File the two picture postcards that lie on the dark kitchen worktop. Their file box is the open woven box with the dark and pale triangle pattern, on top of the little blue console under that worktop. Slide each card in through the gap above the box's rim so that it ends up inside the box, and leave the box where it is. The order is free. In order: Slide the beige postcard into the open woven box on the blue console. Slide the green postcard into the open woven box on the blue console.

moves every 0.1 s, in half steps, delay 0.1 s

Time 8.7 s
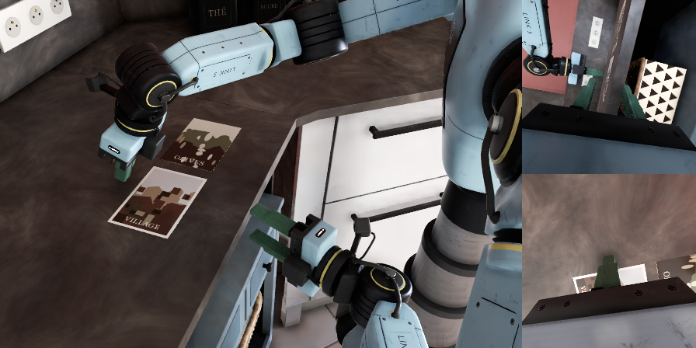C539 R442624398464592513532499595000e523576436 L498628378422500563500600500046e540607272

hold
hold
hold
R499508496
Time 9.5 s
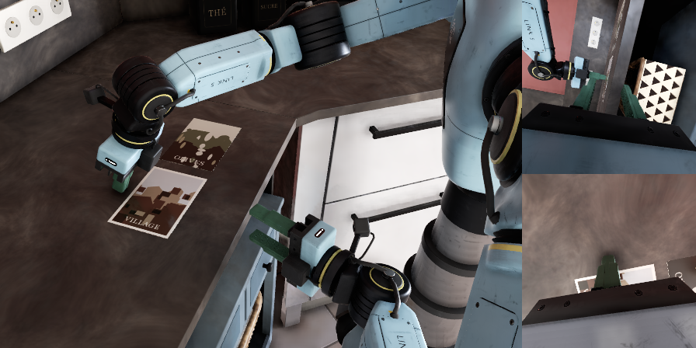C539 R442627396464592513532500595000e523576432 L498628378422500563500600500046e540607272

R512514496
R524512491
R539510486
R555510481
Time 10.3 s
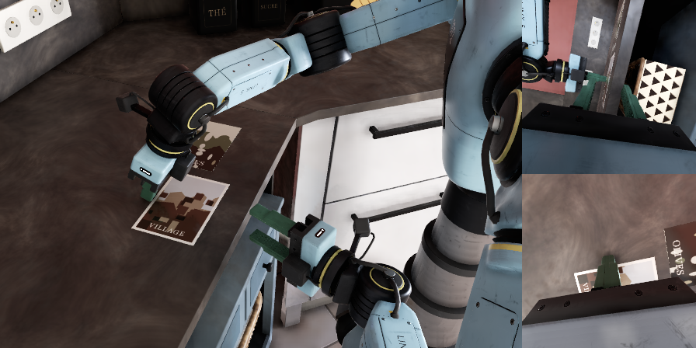C539 R458627390462592512532501595000e526584441 L498628378422500563500600500046e540607272

R571508478
R567508477
R552508484
R537508490
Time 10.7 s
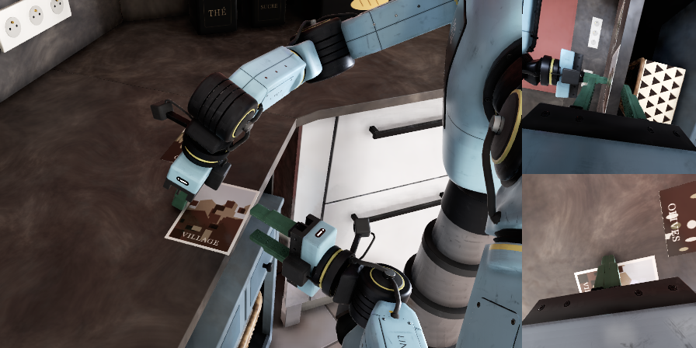C539 R470627386462592512532501595000e528588444 L498628378422500563500600500046e540607272

R528508493
R518508496
hold
hold
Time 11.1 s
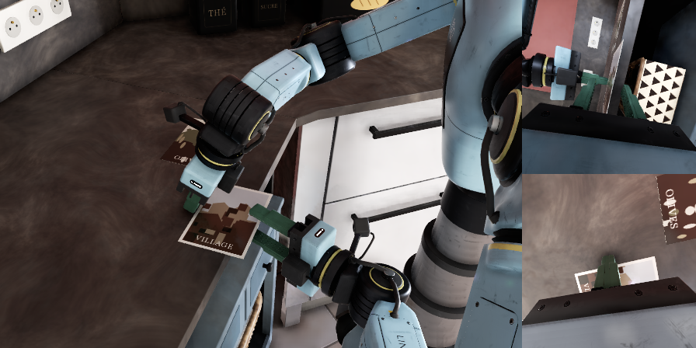C539 R473627385463592512533501594000e529589444 L498628378422500563500600500046e540607272

R506506500 L500500500500500500460
R501496504e494488506 L497504501500500500460
R494484513e486468516 L495506502500500500460
R484468528e481452531 L495504502500500500472
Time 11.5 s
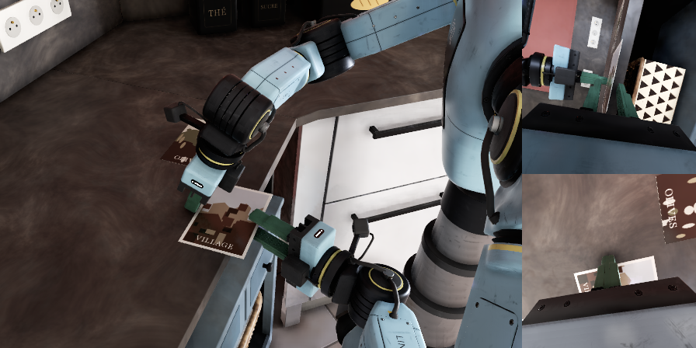C539 R473627385463592512532500595000e528588445 L498629379422500563500600500021e540607272

R479462543499498497500e484454541
R473466565499498496500e494466553
R469472584e504480561 L503500499
R468484599499500497500e511486567 L515500493501500504500
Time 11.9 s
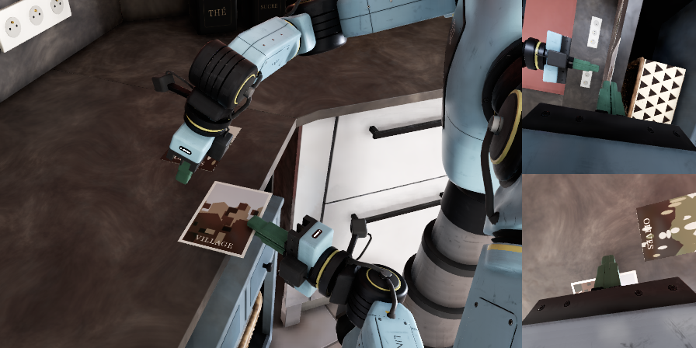C539 R468620396465593512531500595000e526579453 L497629379422500563500600500000e540608272

R469496603499500496500e517492567 L532500486502500507500
R469500603 L559500476504502512500
R470504600499500497500 L579504466507502517500
R473508590499500497500 L580524464507502523500
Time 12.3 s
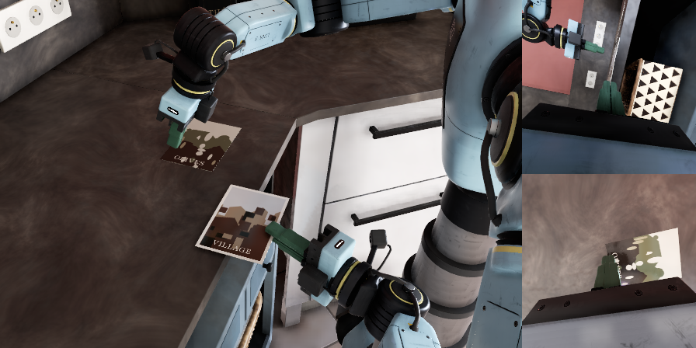C539 R461619418467594511531500595000e529577467 L507629375423493564493600502000e543607270

R477514574 L565546472508502526500
R480522557 L536564483507504522500
R488526540 L511570493506504515500e499530534
R493520525 L498556499503504510500
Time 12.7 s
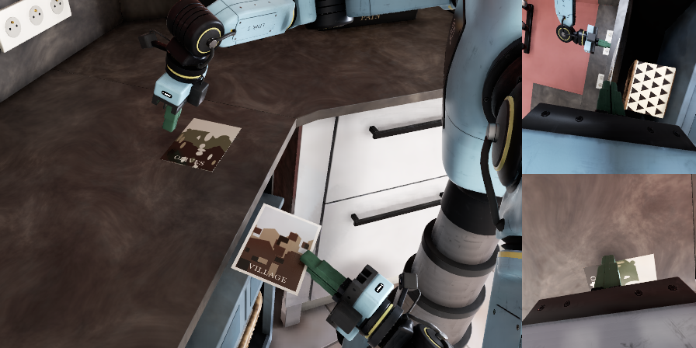C539 R457622433468594511531500595000e532576475 L518640369427478565477597508000e549609272

R495514513 L494534500502502505500
R498508506 L496516499
L497504501500500500500
hold
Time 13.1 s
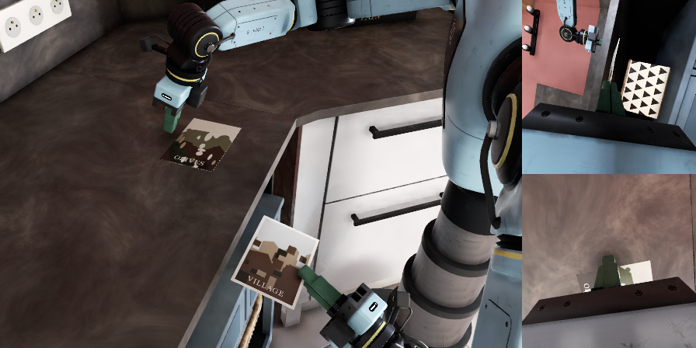C539 R456625436468594511531500595000e533578476 L517646369429474565474596510000e549613276

hold
L484500503500498500500
L465500509501498503500
L440500522501496504500
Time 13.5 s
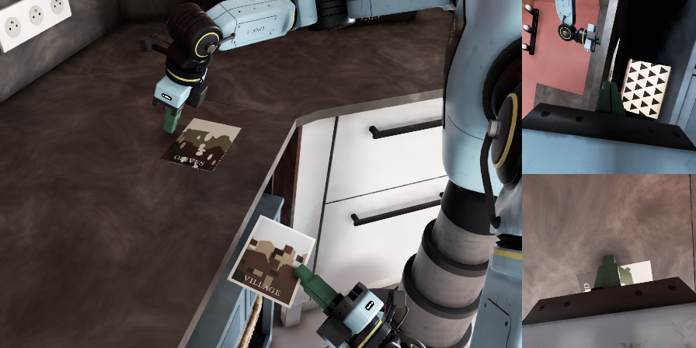C539 R456625436468594511531500595000e533578476 L513646370428473564473596510000e547614277

L419500527501494504500
L405500531501492503500
L403500530501494503500
L409502530501494504500
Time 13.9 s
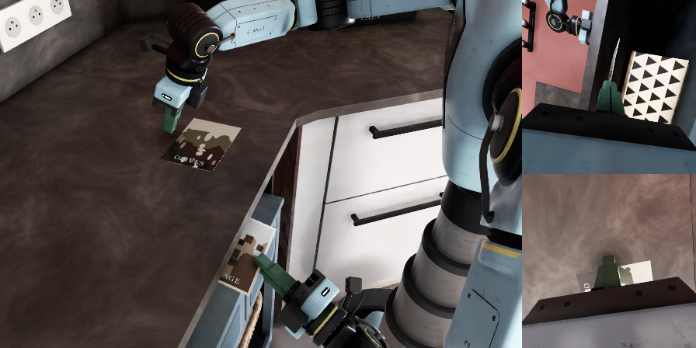C539 R456625436468594511531500595000e533578476 L497646376426471561471595510000e543616282

L417502526501494504500e463512540
L431500523499494502500
L445496517499496502500
L464496511500496500500
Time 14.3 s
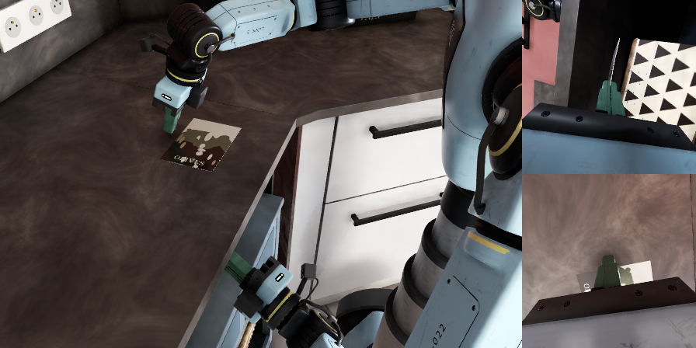C539 R456625436468594511531500595000e533578476 L480646381425469558467594509000e536619290

L479498505500498500500
L490500503
hold
hold
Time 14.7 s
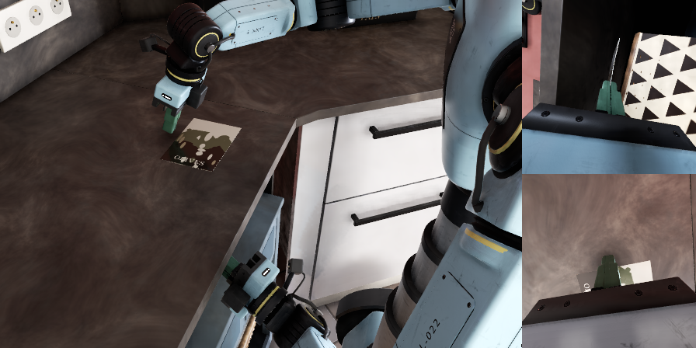C539 R456625436468594511531500595000e533578476 L476646383424468557467594508000e534619293

hold
L501500498500500500519
hold
hold
hold
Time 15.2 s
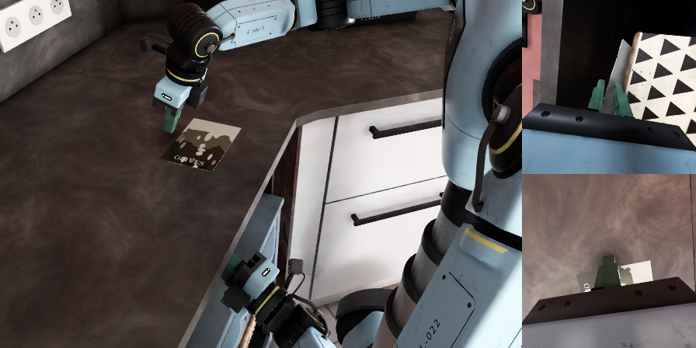C539 R456625436468594511531500595000e533578476 L476646382424468557467594508019e534619293

L507502504
L518502508501502498500
L540500520499506496500
L563496532498510495500
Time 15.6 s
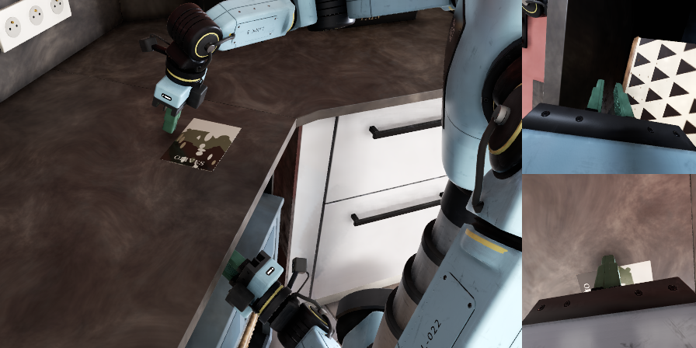C539 R456625436468594511531500595000e533578476 L480646385425469558469594509019e535620293

L582496545496512492500
L594496552495514490500
L592488557494514485500
L580476568492514480500e524508504
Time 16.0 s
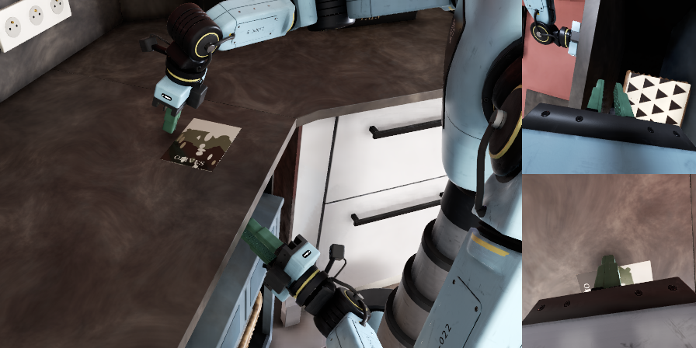C539 R456625436468594511531500595000e533578476 L497645393428476565475597508019e540621293

L563460576489514475500e519510513
L544450581489512475500
L530450572496510482500e478508535
L517464548498508489500e399484541
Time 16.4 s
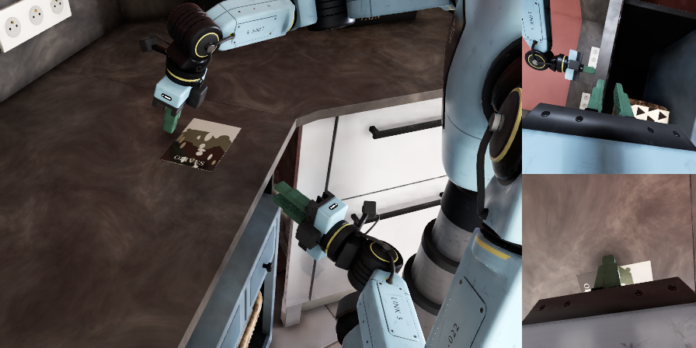C539 R456625436468594511531500595000e533578476 L510636410432492573493600504019e546624295

L505480527498504493500e360466549
L500490517495502496500e378460553
L504488520495502496500e415466551
L504486520498500495500e443474544
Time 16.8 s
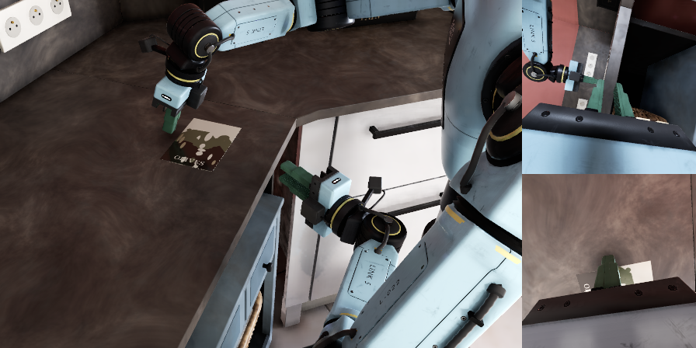C539 R456625436468594511531500595000e533578476 L512631416434498575498600501019e519617308

L502488518499500496500e459482539
L501494511e475488523
L501496504
hold
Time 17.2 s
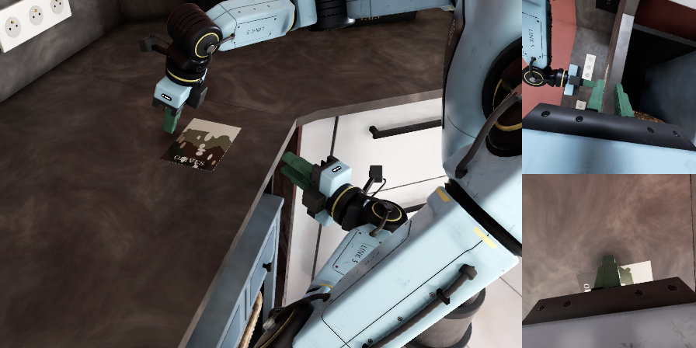C539 R456625436468594511531500595000e533578476 L512630419434500575500600500019e514614314

hold
hold
R497508501
R493518502
R496520501499500502500
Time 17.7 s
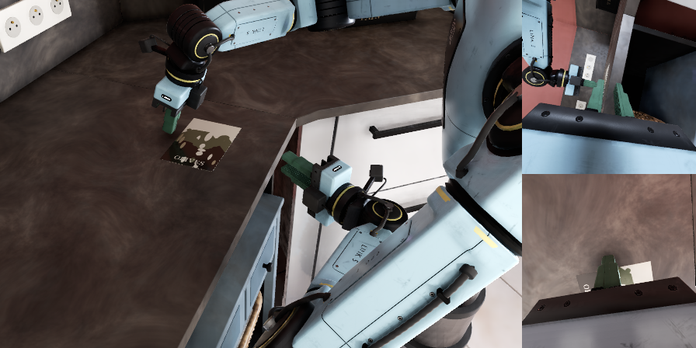C539 R456626436468594511531500595000e533578476 L512629419434500575500600500019e514614314

R500516500
R507512498
R512512496
R526510492
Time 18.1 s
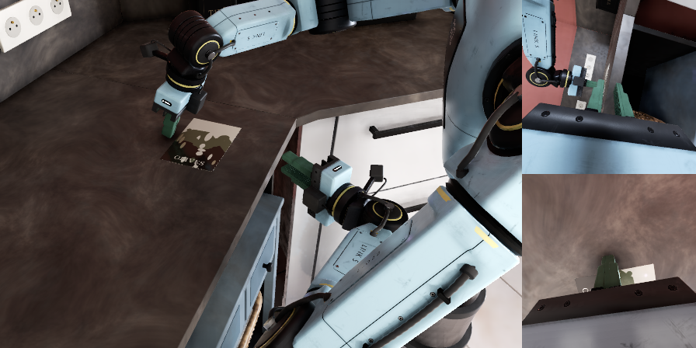C539 R455628436466593511531501595000e534579476 L512629419434500575500600500019e514614314

R541510486501498496500
R557510482 L502500501
R567510477
R571510478
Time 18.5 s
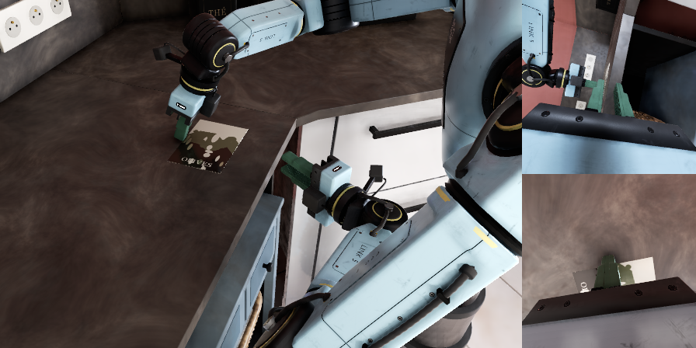C539 R465628433466593511531500595000e537581480 L512630419434500575500600500019e514614314

R571510478
R570510480
R572510476
R564508480
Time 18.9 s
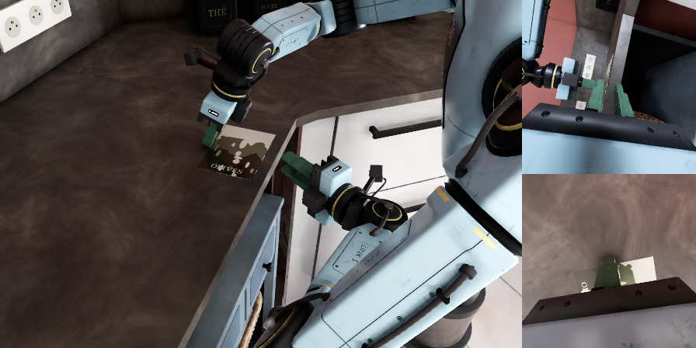C539 R477628429466593511531500595000e541583483 L512630419434500575500600500019e514614314

R552508484
R537510490
R525508494
R514508496
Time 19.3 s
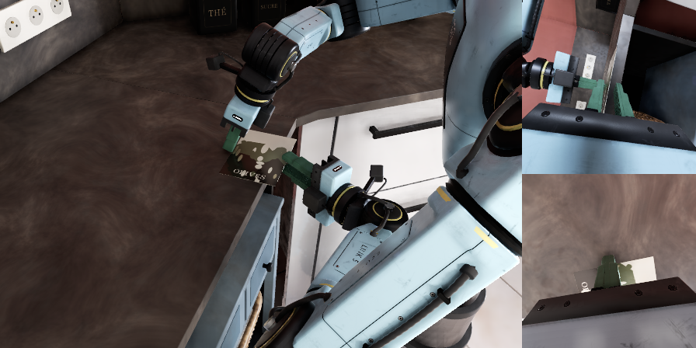C539 R487628426466593511531500595000e543586485 L512630419434500575500600501019e514614314

hold
hold
R501500503 L500498500498500499481
R501490504 Le490494503
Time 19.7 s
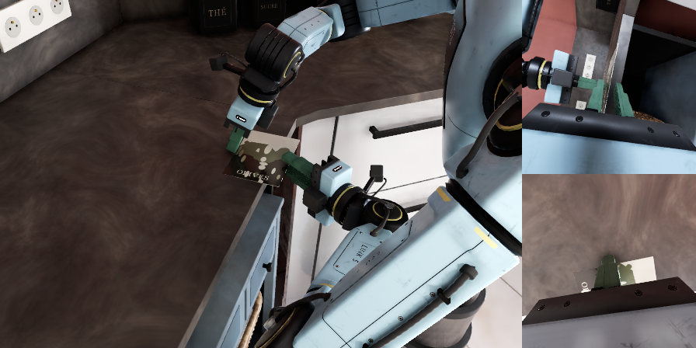C539 R487628425466594511531500595000e543586484 L512630419434500575500600500019e514614314

R498478506
R497470508
R499462515
R501456522 L501500498
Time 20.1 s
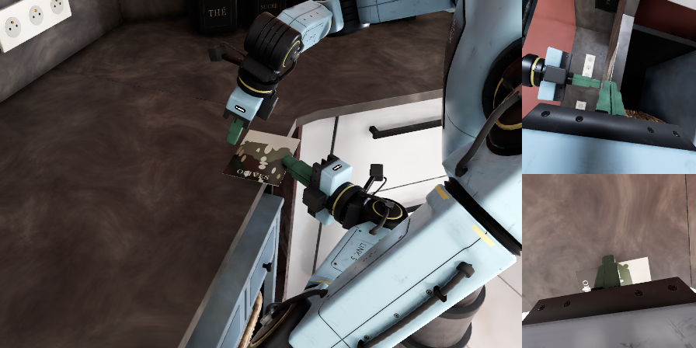C539 R487622427467594511531500595000e543583486 L512629419434500575500600500000e513614315

R504452531 L502500488501502503500
R510452537 L503498472
R515456543 L510496446502504507500
R518460546 L517494426503504510500
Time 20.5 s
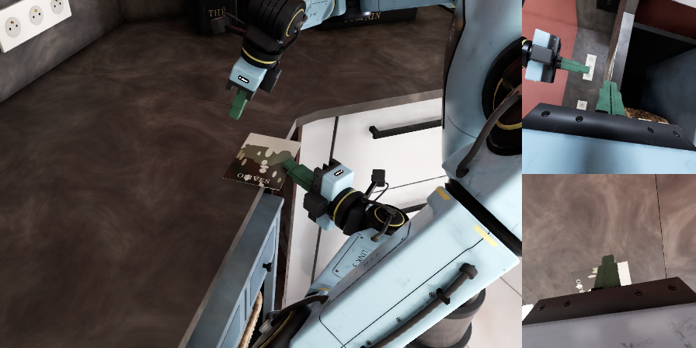C539 R489613434467594511531500595000e544579490 L513629415435499576499600500000e512613312

R519468544 L519496407504502512500
R517474542 L522498400506502513500
R515478537 L526504399506502515500e515474427
R512480532 L531512405505500516500e518480443
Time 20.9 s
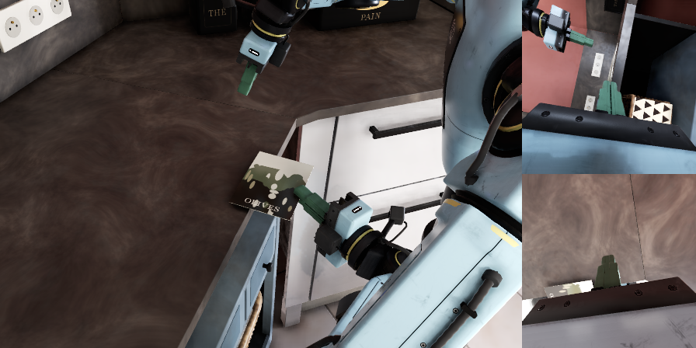C539 R493606444467594511531500595000e551574499 L518629392437490577488599504000e515607292

R511484525 L524538424507500517500e522496467
R510488520 L516566446507500517500e523512493
R506494515 L505572468506502515500e517520512
R503496510 L494562485503502510500e509518518
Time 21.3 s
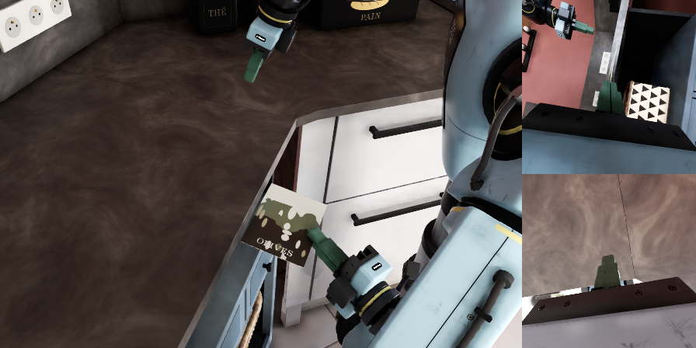C539 R495603449467594511531499595000e554573502 L522638380439480577478597508000e518607287

L489544494502502505500
L492526497501502503500
L496512499
L500504500
